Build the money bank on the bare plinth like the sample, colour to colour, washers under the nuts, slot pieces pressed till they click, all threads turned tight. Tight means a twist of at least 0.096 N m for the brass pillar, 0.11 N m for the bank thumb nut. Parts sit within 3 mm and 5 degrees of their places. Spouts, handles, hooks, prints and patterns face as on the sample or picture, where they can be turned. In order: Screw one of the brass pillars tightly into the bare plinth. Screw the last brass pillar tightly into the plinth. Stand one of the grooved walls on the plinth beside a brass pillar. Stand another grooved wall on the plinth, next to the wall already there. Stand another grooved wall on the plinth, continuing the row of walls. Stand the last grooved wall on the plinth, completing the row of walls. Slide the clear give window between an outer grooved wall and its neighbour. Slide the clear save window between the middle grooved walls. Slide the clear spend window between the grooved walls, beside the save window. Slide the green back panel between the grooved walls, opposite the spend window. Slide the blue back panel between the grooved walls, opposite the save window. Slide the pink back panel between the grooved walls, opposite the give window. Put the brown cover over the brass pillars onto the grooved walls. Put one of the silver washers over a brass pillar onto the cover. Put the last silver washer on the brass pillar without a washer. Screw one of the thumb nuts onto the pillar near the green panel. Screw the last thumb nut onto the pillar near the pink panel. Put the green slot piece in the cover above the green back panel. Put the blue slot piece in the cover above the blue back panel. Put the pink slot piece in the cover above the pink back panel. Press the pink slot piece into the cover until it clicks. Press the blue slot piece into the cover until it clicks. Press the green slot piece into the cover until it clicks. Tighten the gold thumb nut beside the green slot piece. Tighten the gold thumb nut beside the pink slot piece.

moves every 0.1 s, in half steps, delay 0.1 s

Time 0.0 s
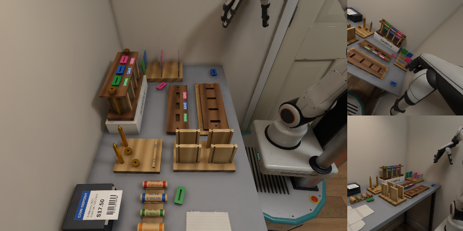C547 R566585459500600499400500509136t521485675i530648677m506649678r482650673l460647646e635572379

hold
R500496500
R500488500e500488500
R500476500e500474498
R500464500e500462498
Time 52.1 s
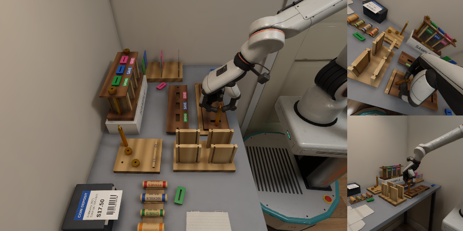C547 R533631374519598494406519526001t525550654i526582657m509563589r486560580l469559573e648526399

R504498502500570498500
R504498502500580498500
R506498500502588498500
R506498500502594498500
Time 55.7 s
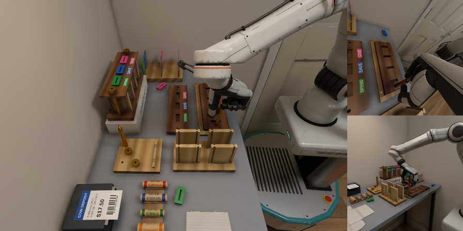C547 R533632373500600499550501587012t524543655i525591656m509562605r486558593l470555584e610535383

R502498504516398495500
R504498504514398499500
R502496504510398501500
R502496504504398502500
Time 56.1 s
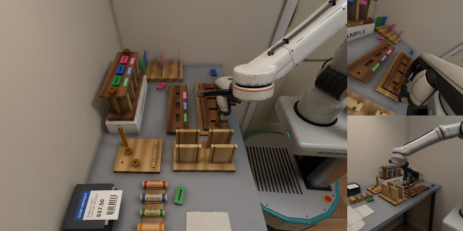C547 R533632374500600507483494598012t524543655i525591656m509562605r486557594l470555584e626529387

R502498504502400502500
R502498502500402502500
R500498502498410502500
R500496502498420504500
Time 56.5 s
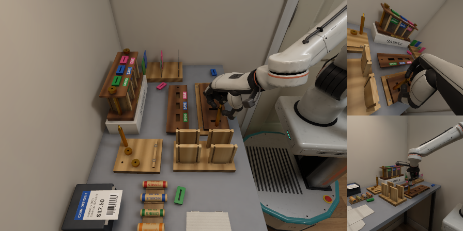C547 R533632374497600505422494562012t524543655i525591656m509562605r486557594l470555584e647526399

R502496502498432504500
R502498502498438502500
R500500502498446502500
R500498502498460504500
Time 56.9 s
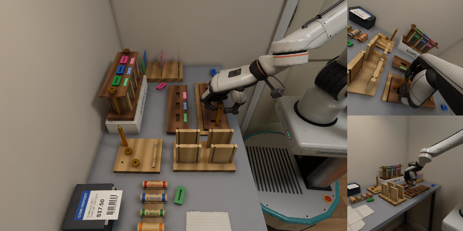C547 R533632374495600503402495518012t524543655i525591656m509562605r486557594l470555584e659527402

R500496502498470502500
R500498500498474502500
R500498500498474502500
R500498502498474500500
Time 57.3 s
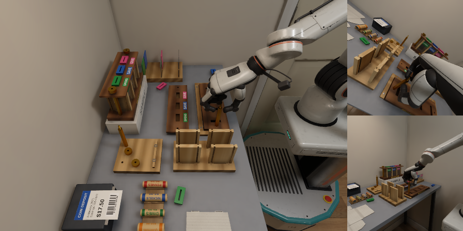C547 R532632374494600501400494496012t524543655i525591656m509562605r486557594l470555584e662527402

R500498502498474500500
R500500502498476500500
R500500502498474500500
R500498500498472500500
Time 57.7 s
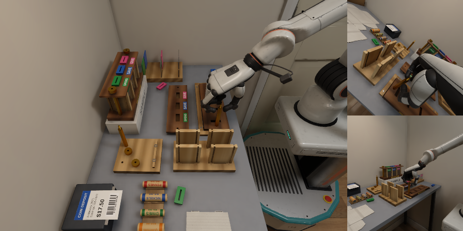C547 R532632374494600499403494477012t524543655i525591656m509562605r486557594l470555584e661527400

R500498500498472500500
R500498500500472500500
R500500500500472500500
R500500500498472500500
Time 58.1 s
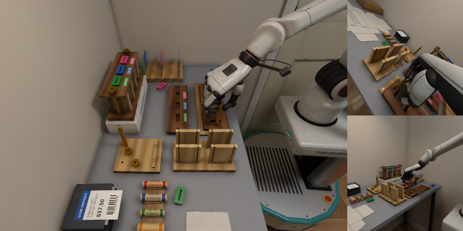C547 R532631374495600498410494456012t524543655i525591656m509562605r486557594l470555584e658527399

R500500500498474500500
R498498500500470500500
R500498500500458500500
R500500500498446500500
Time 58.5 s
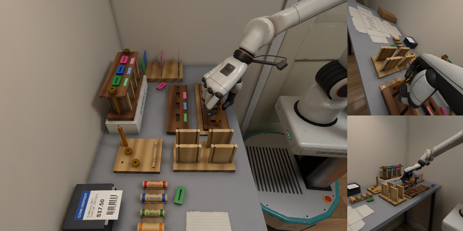C547 R532631373495600496424494435012t524543655i525591656m509562605r486557594l470555584e651526398

R500500500498440500500
R498500500500428498500
R500500500500414498500
R500502500500404498500
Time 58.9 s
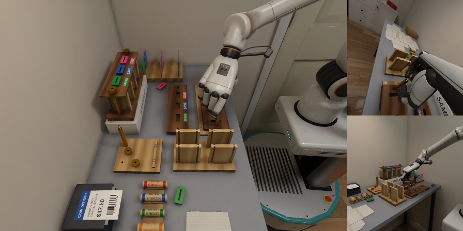C547 R532631372497600494470493405012t524543655i525591656m509562605r486557594l470555584e633527400

R500502500500402496500
R502502500500416494500
R502502500500440494500
R502500500500468496500
